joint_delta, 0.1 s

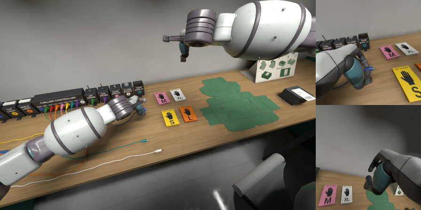R joints 128 76 -102 130 -142 88 -91, 662 -421 368, 29 -19 -94, 77 -53 35, 6, tips 24 40 133, 26 78 136, 9 54 93. L joints 81 24 -83 106 29 -61 90, 660 -181 73, -5 -43 -90, -99 11 1, 0, tips 24 -43 133, 27 -72 135, 9 -56 78. Torso joints 489. Base. Head -27 47. Camera 181 -37 654, 61 -31 -73, -45 -89 0

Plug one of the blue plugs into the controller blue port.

R500500500500500500500499t499500500i500500500m500500500 L515539527531526460537501t502494498i501505498m500500500 B500500500
